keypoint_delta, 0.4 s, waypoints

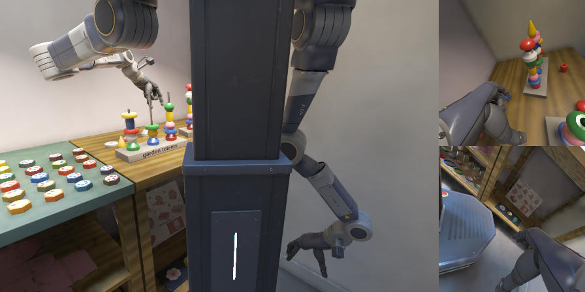R 300 626 599, 0 100 0, -80 0 60, 96, tips 15 -12 123, 21 106 124, 4 106 125, -13 107 122, -28 104 102. L -287 163 1060, 26 96 -7, -26 0 -97, 57, tips 15 2 124, 15 -96 125, 6 -43 73, -10 -41 62, -22 -40 57. Base. Camera 1172, 0 32 95, 100 -1 0

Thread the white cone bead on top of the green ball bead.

R500500500 L440533539540497517489496531t500500500i500500500m500500501r500500503l501500502
